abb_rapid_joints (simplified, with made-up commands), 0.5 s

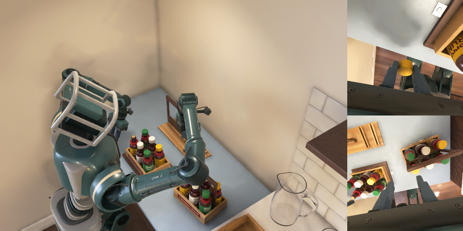R joints 125 37 -97 98 -61 100 -118, 418 -150 326, 0 0 -100, -1 -100 0, 50. L joints 105 71 -114 133 109 -88 67, 242 254 106, -40 -5 -92, 13 -99 0, 30. Torso joints 354. Base. Camera -226 -1058 1440, 40 63 -66, 84 -55 -2
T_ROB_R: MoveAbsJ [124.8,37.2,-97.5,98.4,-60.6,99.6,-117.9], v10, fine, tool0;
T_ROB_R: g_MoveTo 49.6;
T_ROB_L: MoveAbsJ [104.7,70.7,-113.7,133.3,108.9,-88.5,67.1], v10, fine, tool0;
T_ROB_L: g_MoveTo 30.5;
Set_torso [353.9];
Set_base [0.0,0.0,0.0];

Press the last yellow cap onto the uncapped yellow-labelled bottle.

T_ROB_R: MoveAbsJ [124.7,37.2,-97.6,98.5,-60.7,99.5,-117.8], v10, fine, tool0;
T_ROB_L: MoveAbsJ [111.9,52.4,-104.9,122.0,125.8,-92.0,74.4], v300, fine, tool0;
T_ROB_L: g_MoveTo 20.4;
Set_torso [355.2];
Set_base [-0.1,0.1,0.0];
